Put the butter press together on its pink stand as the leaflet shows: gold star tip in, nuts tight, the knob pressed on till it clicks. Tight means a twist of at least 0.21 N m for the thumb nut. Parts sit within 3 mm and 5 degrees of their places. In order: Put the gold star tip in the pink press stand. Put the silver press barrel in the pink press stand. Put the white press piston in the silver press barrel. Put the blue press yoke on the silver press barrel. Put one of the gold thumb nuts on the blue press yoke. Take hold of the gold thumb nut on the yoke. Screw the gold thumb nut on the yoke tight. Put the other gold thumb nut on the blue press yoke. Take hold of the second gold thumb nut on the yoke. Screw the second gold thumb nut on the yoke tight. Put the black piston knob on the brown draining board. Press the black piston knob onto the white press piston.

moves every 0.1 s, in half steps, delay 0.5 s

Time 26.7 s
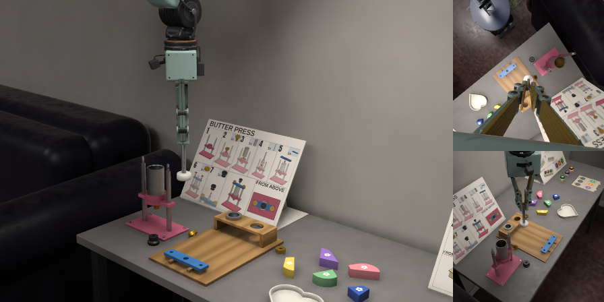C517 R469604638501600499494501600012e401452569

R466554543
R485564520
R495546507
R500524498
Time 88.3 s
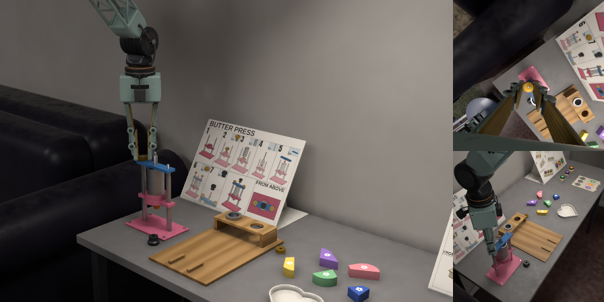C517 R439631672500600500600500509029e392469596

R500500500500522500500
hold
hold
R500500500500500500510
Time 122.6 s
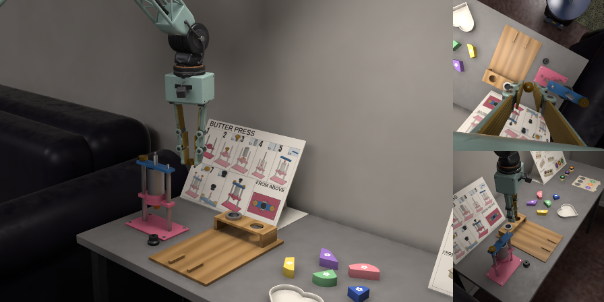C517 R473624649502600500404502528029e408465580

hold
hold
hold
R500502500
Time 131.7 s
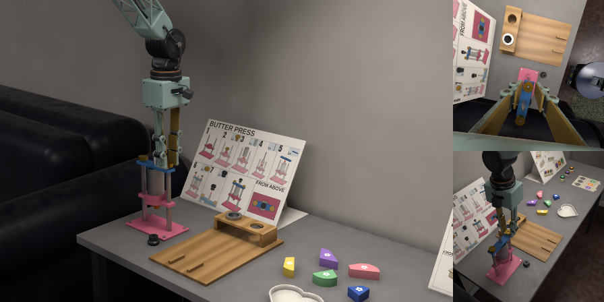C517 R460630654500600500448500415037e405467585

R500500500500456500500
hold
hold
hold
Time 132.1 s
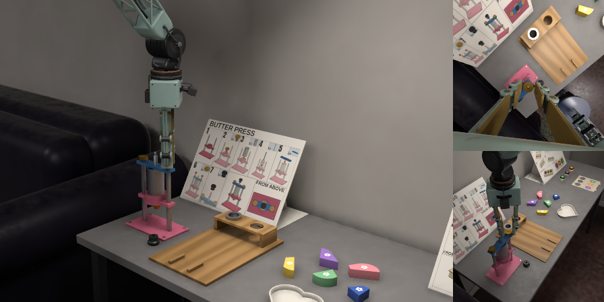C517 R460630654500600500505500400037e405467585

R500500500500502500463
hold
R500500500500500500500
hold
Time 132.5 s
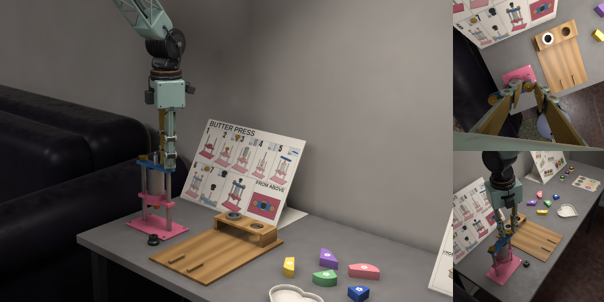C517 R460630654500600500532500405037e405467585

hold
hold
R500500500500510500500
R500500500500540500500
R500500500500568500500
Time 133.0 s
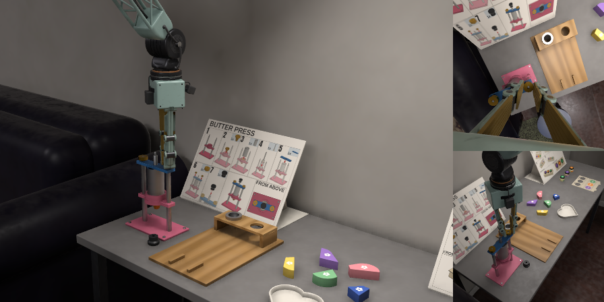C517 R460630654500600500532500405027e405467585

R500500500500582500500
R500500500500584500500
R500500500500584500500
R500500500500584500500
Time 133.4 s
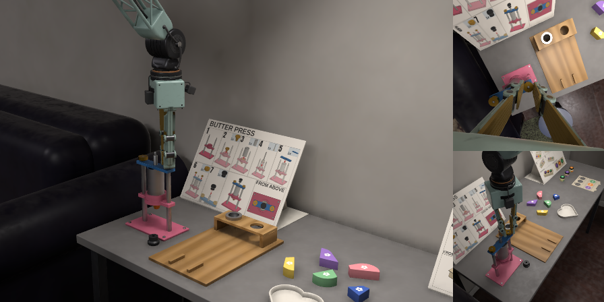C517 R460630654500600500521499402027e405467585

R500500500500584500500
R500500500500584500500
R500500500500584498500
R500500500500584498500
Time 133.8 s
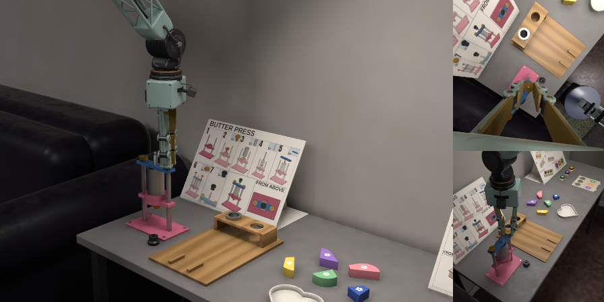C517 R460630654500600499469500405027e405467585

R500500500500582500500
R500500498500582500500
R500500498500584500500
R500500498500584500500
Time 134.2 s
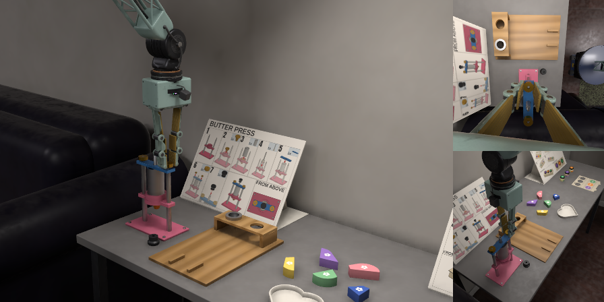C517 R460630654500600499416500446027e405467585

R500500498500584500500
R500500500500584498500
R500500498500584500500
R500500498500582498500
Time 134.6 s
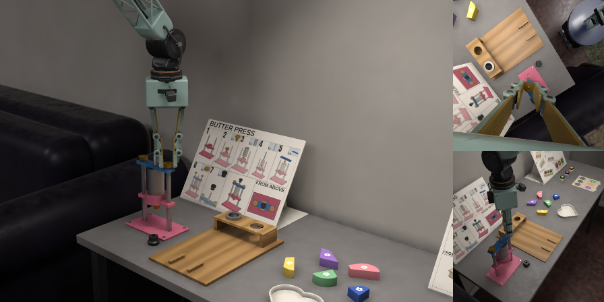C517 R460630654500600499400500495027e405467585

R500500498500584498500
R498500500500584500500
R500498500500584500500
R500498500500582500500
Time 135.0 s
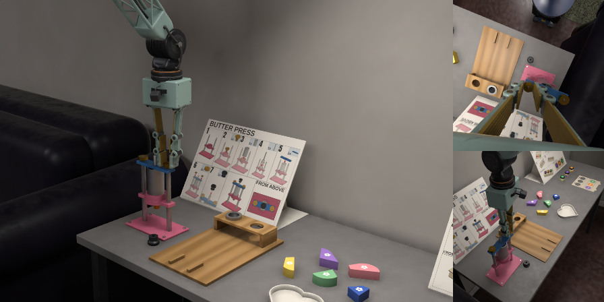C517 R460630654500600499415500553027e405468585

R500498500500582500500
R500498500500584500500
R500498500500584500500
R500498500500584500500
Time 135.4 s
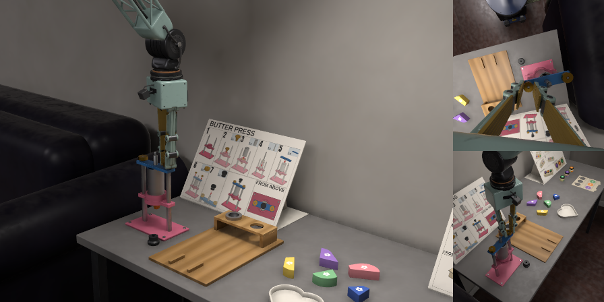C517 R460630654500600500461500592027e405467585

R500498500500584500500
R500498500500584500500
R500498500500584500500
R500498500500584500500
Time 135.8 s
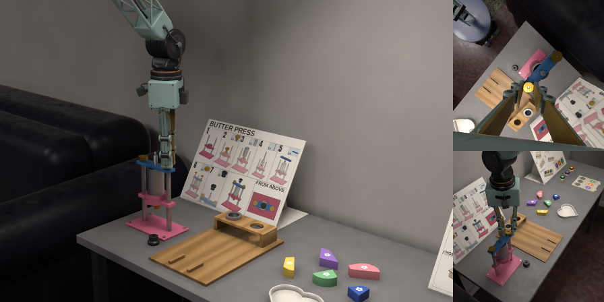C517 R460630654500600499520501598027e405467585

R500498500500584498500
R500498500500584498500
R498498500500582498500
R500498500502582500500
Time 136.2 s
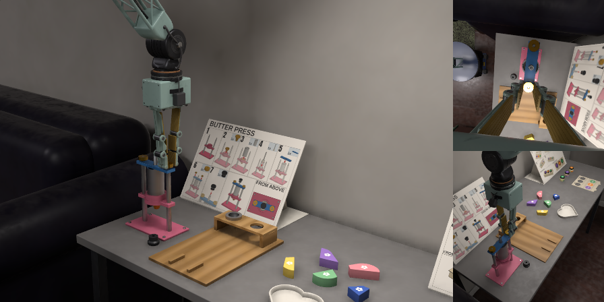C517 R460630654500600499572501569027e405468585

R500498500502584500500
R500498500502582498500
R500498500500558498500
hold
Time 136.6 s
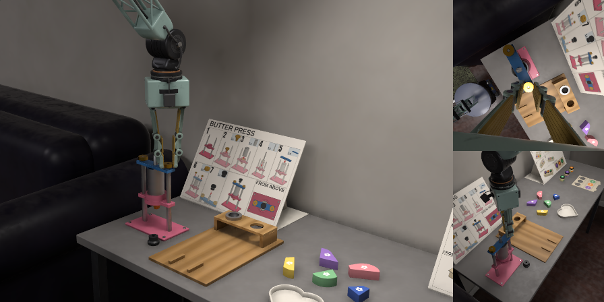C517 R460630654500600499599500516027e405468585

R500498500500504500500
hold
hold
hold
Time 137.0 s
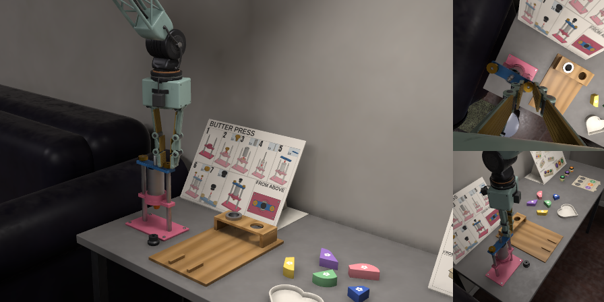C517 R460630654500600500591500459027e405467585

hold
hold
R500496500
hold
hold
R500496500500500500510
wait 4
R500502500
R500502500500488500500
